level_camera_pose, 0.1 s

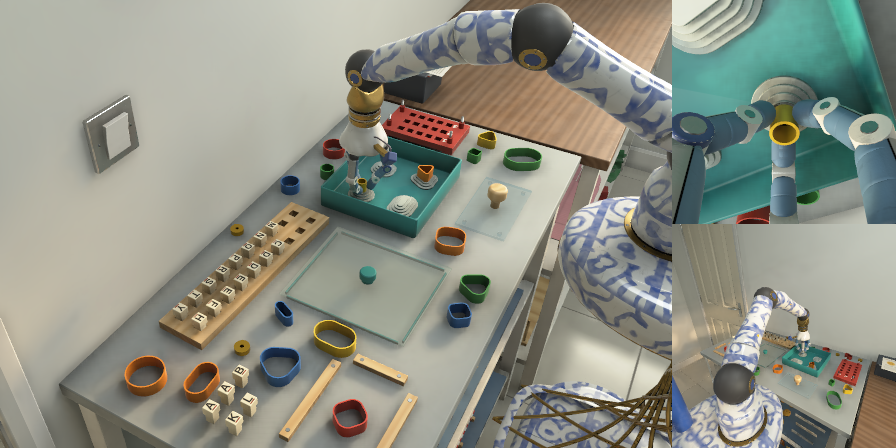R 66 826 1133, 1 100 2, -100 1 -2, 16, tips 0 -15 146, 14 8 147, -15 8 146. Base. Camera 864, 1 64 77, 100 -2 0
R516707533501600502400501498016t500500500i500500500m500500500 B500500500

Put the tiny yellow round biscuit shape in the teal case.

R516707533501600502400501498001t500503499i497498499m503498499
